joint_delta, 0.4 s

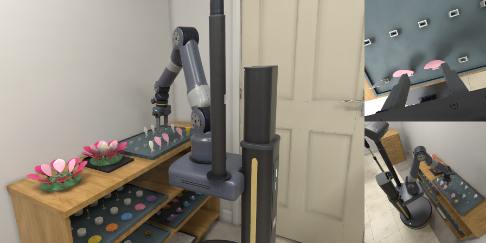R joints 26 27 100 3 50 -27, 427 -168 122, 7 1 -100, -1 -100 -1, 56. Torso joints 478. Base. Camera -411 939 468, 52 -82 -22, -85 -53 -4

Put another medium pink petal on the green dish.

R522513494496496487500 B500500500
